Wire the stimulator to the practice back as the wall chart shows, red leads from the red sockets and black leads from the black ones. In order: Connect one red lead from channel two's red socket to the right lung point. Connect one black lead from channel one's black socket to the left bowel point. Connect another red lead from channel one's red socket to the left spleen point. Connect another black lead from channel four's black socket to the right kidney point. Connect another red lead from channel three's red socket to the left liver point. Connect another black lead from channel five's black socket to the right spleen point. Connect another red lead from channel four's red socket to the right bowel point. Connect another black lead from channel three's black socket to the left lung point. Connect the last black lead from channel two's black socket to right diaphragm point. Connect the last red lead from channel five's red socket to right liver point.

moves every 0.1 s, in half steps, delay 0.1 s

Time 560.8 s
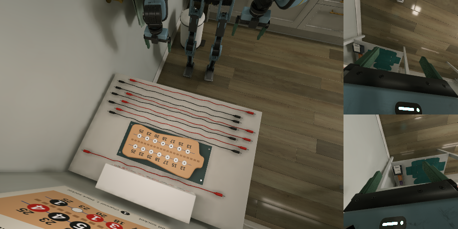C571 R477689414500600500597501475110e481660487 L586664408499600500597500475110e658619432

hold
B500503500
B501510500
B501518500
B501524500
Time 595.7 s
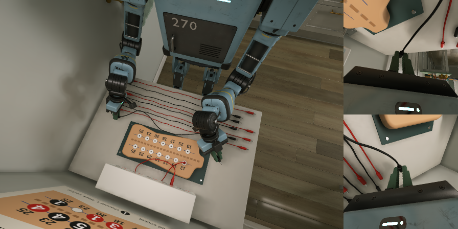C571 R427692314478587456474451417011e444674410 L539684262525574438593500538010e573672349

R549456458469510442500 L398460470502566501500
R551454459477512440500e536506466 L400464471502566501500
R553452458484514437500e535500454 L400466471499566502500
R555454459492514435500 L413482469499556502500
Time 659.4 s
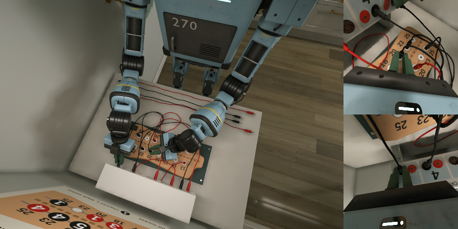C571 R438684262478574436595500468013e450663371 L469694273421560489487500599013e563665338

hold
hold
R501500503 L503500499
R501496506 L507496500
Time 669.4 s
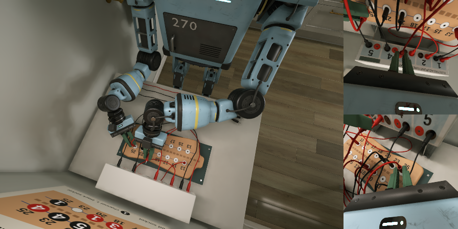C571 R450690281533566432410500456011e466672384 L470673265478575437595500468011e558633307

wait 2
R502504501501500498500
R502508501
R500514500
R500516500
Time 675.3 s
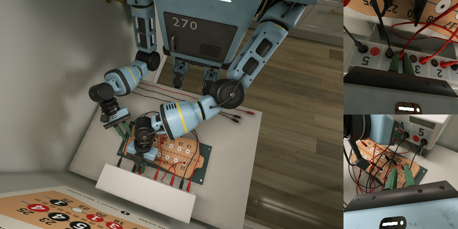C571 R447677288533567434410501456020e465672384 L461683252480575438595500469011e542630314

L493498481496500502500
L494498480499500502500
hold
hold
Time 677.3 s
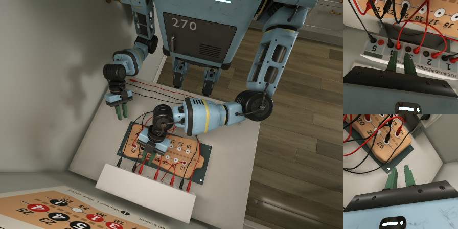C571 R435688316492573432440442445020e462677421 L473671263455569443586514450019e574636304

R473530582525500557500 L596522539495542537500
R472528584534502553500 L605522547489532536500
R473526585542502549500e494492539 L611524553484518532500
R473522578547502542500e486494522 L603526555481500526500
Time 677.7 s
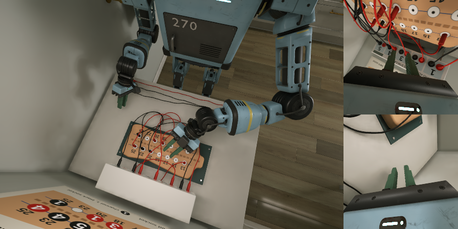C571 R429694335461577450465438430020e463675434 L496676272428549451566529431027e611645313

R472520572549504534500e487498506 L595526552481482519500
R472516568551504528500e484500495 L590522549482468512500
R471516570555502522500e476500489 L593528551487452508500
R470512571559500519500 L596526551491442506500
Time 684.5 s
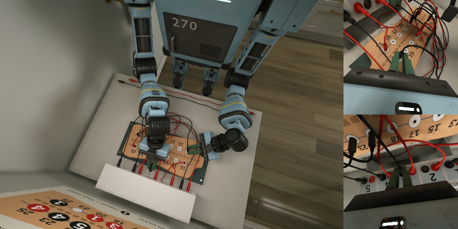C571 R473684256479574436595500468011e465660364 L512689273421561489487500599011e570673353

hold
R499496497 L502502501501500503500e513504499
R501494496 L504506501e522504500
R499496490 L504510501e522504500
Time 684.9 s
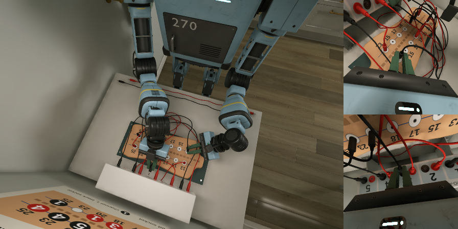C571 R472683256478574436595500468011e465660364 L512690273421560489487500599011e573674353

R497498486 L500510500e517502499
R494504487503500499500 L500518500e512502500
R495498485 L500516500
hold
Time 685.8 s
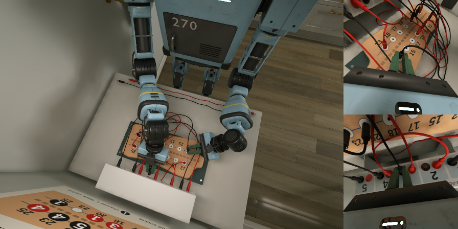C571 R472683252479575437595500468011e465657360 L512693273420559489487500599011e575674353

R493498481 L502520501
R493498478497500501500 L502522501502500497500
R493498478494500501500 L502524501504500493500
R493498481 L502526501504500491500
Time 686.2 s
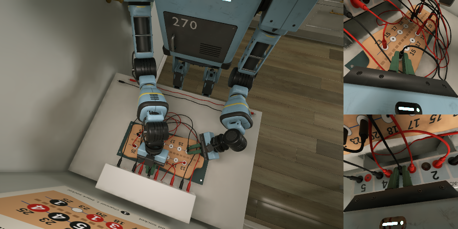C571 R471683251478575437595500468011e466656359 L512694273420559488486501599011e575674353

R494498484494500501500 L502520501504500491500
R493498481 L502522501
R493496481497500501500 L502524501502502497500
hold
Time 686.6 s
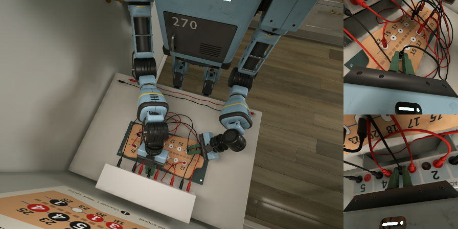C571 R471683251478575437595500468011e466655358 L512694273420559488486501599011e575674353

R494496480
L502524501503500495500
hold
hold
R497498493 L500512500
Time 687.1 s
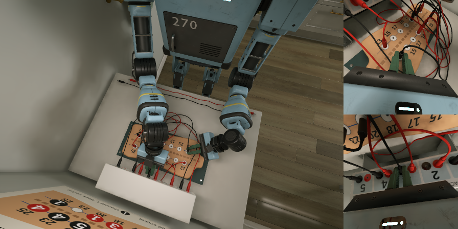C571 R471683251478575438595501468011e466655358 L512694273420559488486501599011e575674353

R501500503494500501510 L500500500503500495510
R501500506497500501509 L500496500502500497508
hold
R501498503
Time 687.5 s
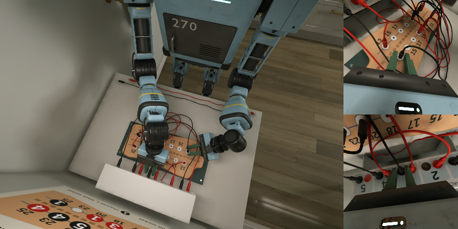C571 R471683251478574436595500468020e466657360 L512694273421560489486500599019e575674353

R501500503
R501494506 L504496501
R503486509 L511486502
R506470516 L519470503
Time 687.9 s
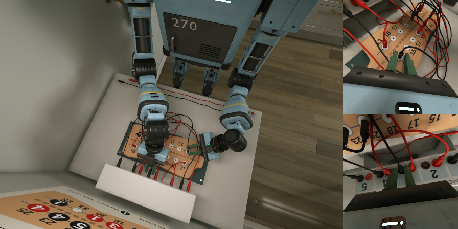C571 R472681253478574436595500468020e466658361 L513692273421560489486500599019e575674353

R506456523 L526456505
R501454534499504504500 L527448503501500498500
R493462548496510509500 L529450507500502493500
R477480571489518517500 L542466523498506482500
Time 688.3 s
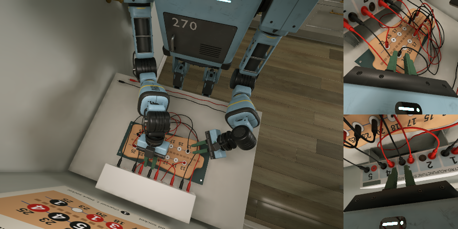C571 R472672260474572436594503465020e465660364 L519681275423562489487501599019e578674352

R463498593485526523500 L562486540495512471510
R456508608480532523500 L584510555490522460500
R451512611474534519500e478548603 L597526560486532455500e599500505
R447516614471534512500e474542610 L596536558485542461500e608496510
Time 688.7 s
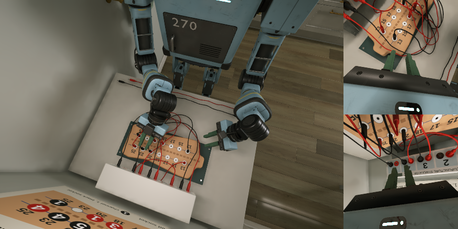C571 R463672283450556434582509444020e462671384 L536682285442581494503510599029e593675352

R446520613471532505500e476534613 L592542550481548471500e600490519
R444524612472530496500e480524616 L583544542476552478500
R442524610472530489500e482514615 L573540535472554481500
R441528609475530484500e487506611 L565540533468552484500
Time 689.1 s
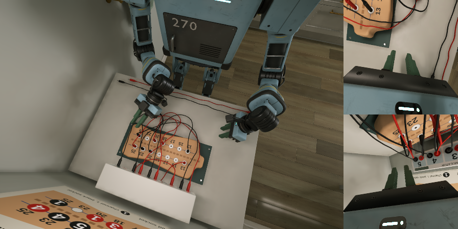C571 R451677307436544437567492426020e457677409 L554691295457590497543523587029e614672358

R441534609480532480500e492498607 L561540530466546483500
R442538610488534475500e498490599 L558536533463538476500
R444538612494534472500e503486590 L551530535461530468500
R446542613503538473500e511486579 L542522542463518457500
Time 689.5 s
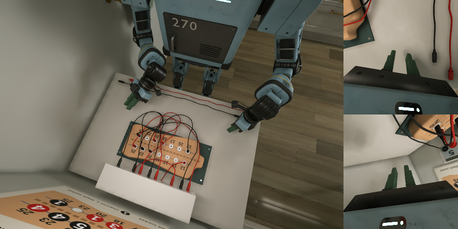C571 R438684332431551449544473414020e456675432 L567699302472594482572533562029e630666370

R448546617512542474500e518486564 L535514545467506452500
R452544617518544476500e524488547 L528504542472496448500
R457546618526546479500e529492533 L525500542477490444500
R462542614531546482500e527496517 L518492538482486448500
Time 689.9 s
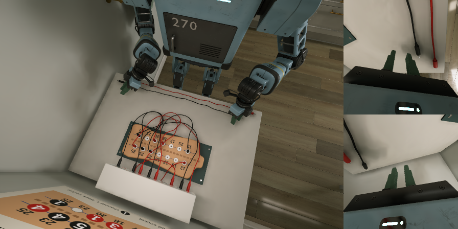C571 R427694358429568480509480402020e461672444 L573701312509592462581515556029e631666376

R467536602533542486500e540502505 L513490532486486455500
R479530577528532490500e554506494 L509494523491490470500
R489518546518520495500e550504489 L507496512495494485500
R496506521508508498500e530500491 L503498502
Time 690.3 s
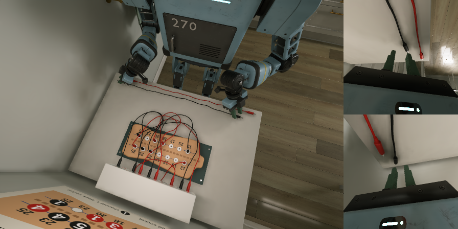C571 R422700375433574510484499401020e470673444 L576699318533584457579501562029e624669376

R499504504504502498500 L500502500499500497500
R500504500
hold
hold
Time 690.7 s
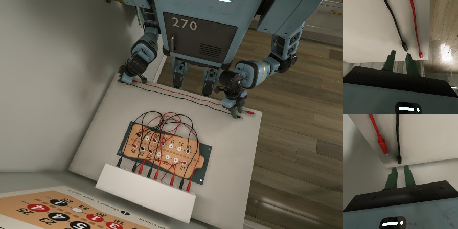C571 R421700375434574512483501401020e472673444 L575699318534583456579500562029e624669376

R499510497 L504510501503500502500
R498520496499500502500 L510522499505500503500
R499526497 L510532499505498503500
R501528498 L507534500505500503500
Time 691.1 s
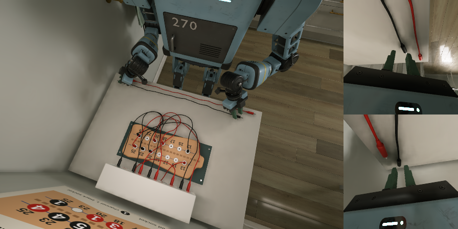C571 R421704375434574512483500401020e472673444 L577704317533585459578500562029e625669377

R499522497 L504526501
R498516499 L502516501
R500508500 L500508500
hold
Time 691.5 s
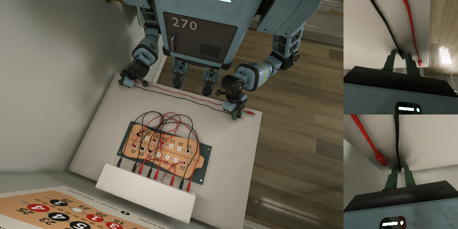C571 R421708374434574511483500401020e472673444 L578707317532586460578500562028e626668378

hold
hold
R500502500500500500480 L500502500500500500471
hold
hold
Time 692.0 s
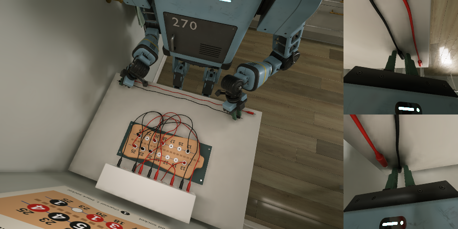C571 R421708374433574511483500401011e472673444 L577707317532586460578500562011e626668378

hold
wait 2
R500498500 L500498500
R501490498 L500490500500500500500
R502478482495496504500 L491480492496498509500
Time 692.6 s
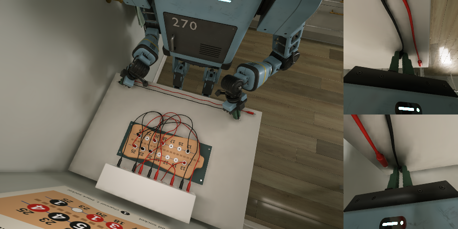C571 R421707374434574511483500401011e472673443 L577707318532586460578500562011e626668378

R508466455488490511500e491504492 L477472480491496521500
R516460420477480521500e487506484 L459470468486494536500
R524460387468472527500e486510474 L441470455483494551500
R530462369467464529500e481512466 L430472447482494560500
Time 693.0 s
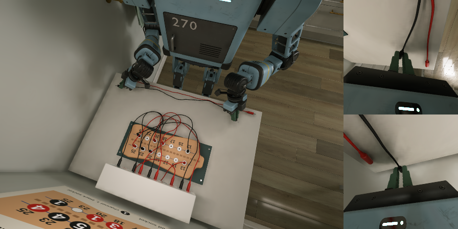C571 R425699358424564490498483402011e470674439 L569700311511587453573526564011e625669379

R532460363466458526500e472510463 L424468441482494565500
R534460360469452523500e461508460 L419464438487494568500
R537460362473448516500e449506457 L416462438493494569500
R541462364477442509500e437502457 L413458436501494568500
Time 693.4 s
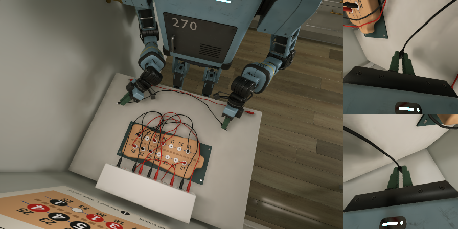C571 R433690328425544451535463414011e462676430 L551693298471578444547562563011e622670379

R544464366483436504500e427498455 L411452435510496566500
R548464371491432499500e416492445 L407450434519494562500
R552466376497430498500e406482432 L404450435530492560500
R557464380507434500500e405472412 L400450437539490554500
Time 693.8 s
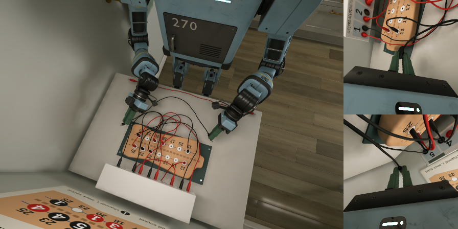C571 R443682300457538418571458443011e445675418 L531682284440564452511566574011e609675367

R564466384519438503500e417462386 L398454443546488547500
R567472393532450509500e442456365 L394462450550486540500
R568480406545464519500 L390470457554482535500
R564482424549476527500 L390478464554480528500
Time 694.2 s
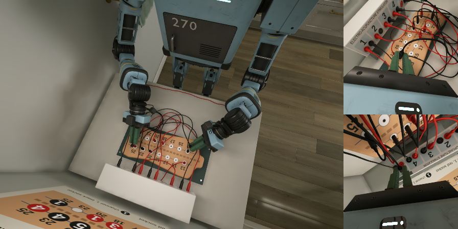C571 R458677276484555418591475466011e434666389 L508673272424557468485533593011e584674351

R552486446546486528500 L394490469551478521500
R536490466536494521500 L414512478541482515500
R521494483521498511500 L446538488523488508500e461488494
R509498494509500504500 L476558496509494504500
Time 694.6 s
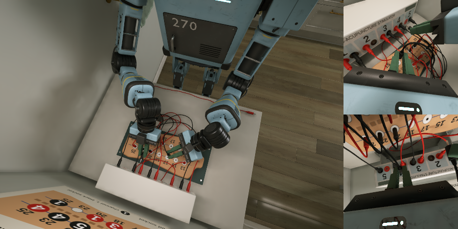C571 R466674268479572434595499468011e441658368 L489676267421556475471501596011e566670346

L494568501
L502562501
L502544501
L500522500
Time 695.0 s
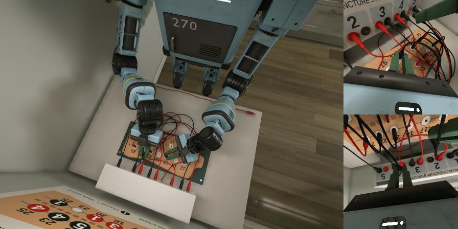C571 R466674268478573435595500468011e441657367 L488688267421556475470500595011e567671348

R500500500 L500510500
hold
hold
hold
L502504501499500509500
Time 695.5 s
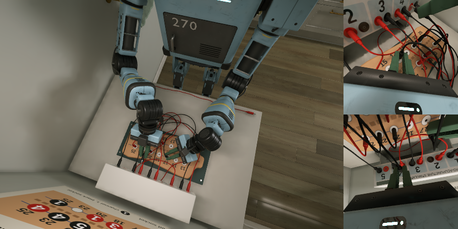C571 R466674268478573435595500468011e441657367 L488689267421556475470500595011e567671348

L502510501496500517500
L502516501
L500518500498500506500
L497524501
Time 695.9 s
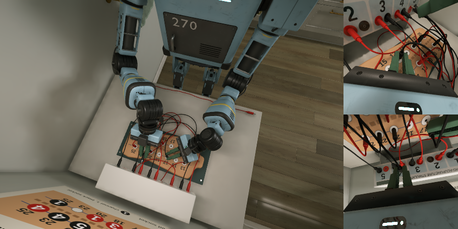C571 R466674268478573435595500468011e442657367 L488690267418551474470500595011e568671350

L499528502
L499528502
hold
hold
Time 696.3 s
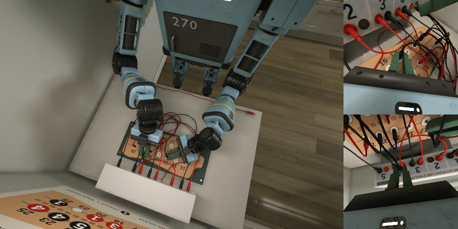C571 R466674268478573435595500468011e442657367 L488691267420554473469501595011e568671349

hold
L496512502
L496500502
L497492501
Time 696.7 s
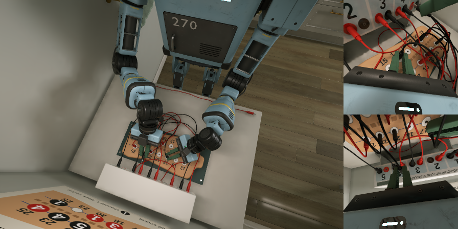C571 R466675268478573435595500468011e442657367 L488691267419553474469500595011e568671350

L497490501
L497494501
hold
L500502500499500502500
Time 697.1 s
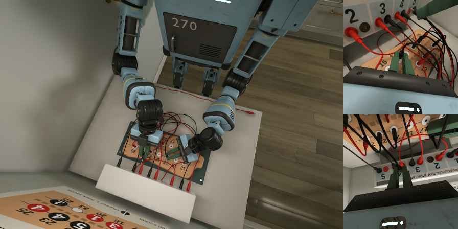C571 R466674268478573435595500468011e441657367 L488689267417550474470500595011e568672350

L500502500
hold
L502506501
L503510502
L502514501
